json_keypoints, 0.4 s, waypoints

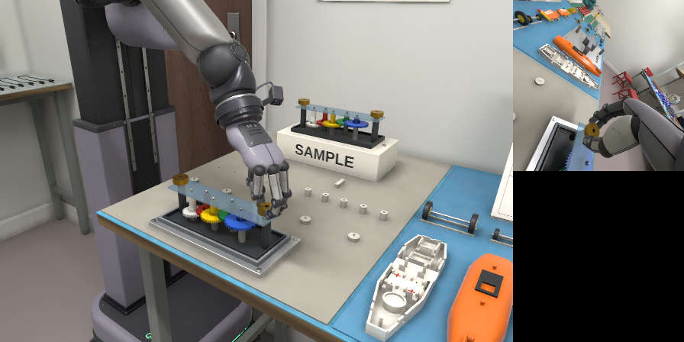R 543 -252 80, 0 1 -100, 91 -41 -1, 18, tips 12 23 104, 20 53 105, 5 55 105, -9 36 47. Base. Camera 822 -649 342, -55 73 -40, 80 60 0
{"arm": {"points": [543.0, -253.6, 199.8, 525.7, -244.1, 80.0, 560.2, -259.7, 79.7], "thumb": [11.6, 23.2, 104.2], "index": [20.4, 52.6, 105.2], "middle": [5.4, 54.7, 104.7], "ring": [-8.6, 35.6, 47.4]}, "base": [0.0, 0.0, 0.000]}

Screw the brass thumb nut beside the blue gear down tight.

{"arm": {"points": [541.9, -254.6, 199.4, 540.5, -243.0, 79.4, 543.8, -265.7, 79.4], "thumb": [14.6, 39.5, 99.2], "index": [18.8, 46.2, 103.3], "middle": [5.2, 48.2, 102.7], "ring": [-8.5, 36.1, 46.8]}, "base": [0.1, -0.1, 0.000]}
